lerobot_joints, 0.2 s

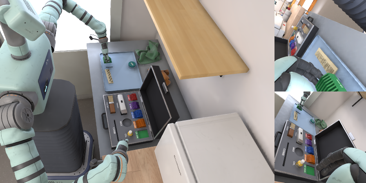R joints 25 54 6 110 129 -111 0, 420 -290 243, 3 10 -99, 35 93 11, 50, tips 13 8 105, 18 70 106, 3 71 105. L joints -12 92 -19 102 145 -46 -91, 319 441 62, 18 5 -98, -25 97 0, 42, tips 13 -11 105, 18 -65 106, 3 -65 105. Torso joints 289. Base. Camera 381 -592 1061, 11 60 -79, 99 -3 12
{"right_j1.pos": 24.8, "right_j2.pos": 54.4, "right_j3.pos": 5.7, "right_j4.pos": 109.7, "right_j5.pos": 129.2, "right_j6.pos": -111.0, "right_j7.pos": -0.4, "right_grip.pos": 62, "right_thumb_x.pos": 12.9, "right_thumb_y.pos": 8.4, "right_thumb_z.pos": 104.5, "right_index_x.pos": 17.7, "right_index_y.pos": 70.4, "right_index_z.pos": 105.6, "right_middle_x.pos": 3.5, "right_middle_y.pos": 70.9, "right_middle_z.pos": 105.4, "left_j1.pos": -11.9, "left_j2.pos": 91.8, "left_j3.pos": -19.0, "left_j4.pos": 102.4, "left_j5.pos": 144.8, "left_j6.pos": -46.2, "left_j7.pos": -90.7, "left_grip.pos": 52, "left_thumb_x.pos": 12.6, "left_thumb_y.pos": -11.0, "left_thumb_z.pos": 104.5, "left_index_x.pos": 17.5, "left_index_y.pos": -64.8, "left_index_z.pos": 105.7, "left_middle_x.pos": 3.0, "left_middle_y.pos": -65.4, "left_middle_z.pos": 105.2, "t1.pos": 289.5, "forward.pos": 0.0, "left.pos": 0.0, "turn_left.pos": 0.0}

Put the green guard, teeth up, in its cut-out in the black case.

{"right_j1.pos": 24.9, "right_j2.pos": 54.4, "right_j3.pos": 5.6, "right_j4.pos": 109.6, "right_j5.pos": 129.2, "right_j6.pos": -111.0, "right_j7.pos": -0.4, "right_grip.pos": 61, "right_thumb_x.pos": 12.1, "right_thumb_y.pos": 8.5, "right_thumb_z.pos": 104.5, "right_index_x.pos": 17.7, "right_index_y.pos": 69.7, "right_index_z.pos": 105.6, "right_middle_x.pos": 3.5, "right_middle_y.pos": 70.8, "right_middle_z.pos": 105.3, "left_j1.pos": -5.1, "left_j2.pos": 94.4, "left_j3.pos": -22.4, "left_j4.pos": 109.6, "left_j5.pos": 138.3, "left_j6.pos": -42.6, "left_j7.pos": -80.0, "left_grip.pos": 33, "left_thumb_x.pos": 13.6, "left_thumb_y.pos": -22.9, "left_thumb_z.pos": 103.4, "left_index_x.pos": 17.1, "left_index_y.pos": -56.2, "left_index_z.pos": 104.6, "left_middle_x.pos": 3.1, "left_middle_y.pos": -62.1, "left_middle_z.pos": 105.0, "t1.pos": 289.5, "forward.pos": 0.2, "left.pos": 0.0, "turn_left.pos": 0.0}
